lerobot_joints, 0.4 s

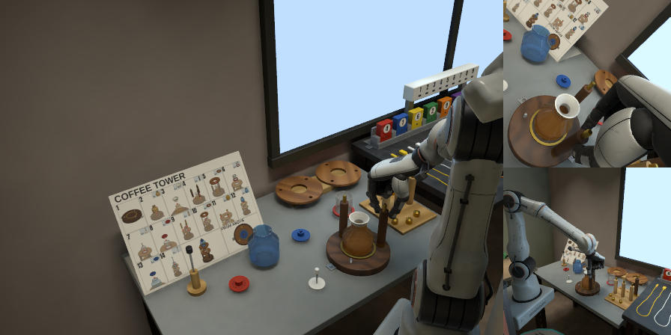R joints 67 -6 131 32 58 -112, 336 -308 156, 0 1 -100, 100 0 0, 11, tips 21 42 177, 22 85 178, 10 63 98, -14 59 89, -31 57 80. Torso joints 396. Base. Camera -84 663 935, 59 -62 -52, -75 -66 -7
{"j1.pos": 66.8, "j2.pos": -5.7, "j3.pos": 131.0, "j4.pos": 31.7, "j5.pos": 58.0, "j6.pos": -112.0, "grip.pos": 8, "thumb_x.pos": 20.8, "thumb_y.pos": 42.2, "thumb_z.pos": 176.7, "index_x.pos": 22.2, "index_y.pos": 84.7, "index_z.pos": 177.8, "middle_x.pos": 9.7, "middle_y.pos": 63.4, "middle_z.pos": 98.5, "ring_x.pos": -13.8, "ring_y.pos": 59.3, "ring_z.pos": 88.6, "little_x.pos": -30.7, "little_y.pos": 57.2, "little_z.pos": 80.0, "t1.pos": 396.3, "forward.pos": 0.0, "left.pos": 0.0, "turn_left.pos": 0.0}

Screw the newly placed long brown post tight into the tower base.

{"j1.pos": 66.7, "j2.pos": -5.8, "j3.pos": 131.1, "j4.pos": 31.6, "j5.pos": 58.0, "j6.pos": -111.7, "grip.pos": 7, "thumb_x.pos": 6.6, "thumb_y.pos": 43.9, "thumb_z.pos": 176.8, "index_x.pos": 36.0, "index_y.pos": 83.9, "index_z.pos": 177.9, "middle_x.pos": 9.7, "middle_y.pos": 63.2, "middle_z.pos": 97.6, "ring_x.pos": -13.8, "ring_y.pos": 59.3, "ring_z.pos": 88.8, "little_x.pos": -30.4, "little_y.pos": 57.2, "little_z.pos": 79.9, "t1.pos": 396.3, "forward.pos": 0.1, "left.pos": 0.0, "turn_left.pos": 0.0}
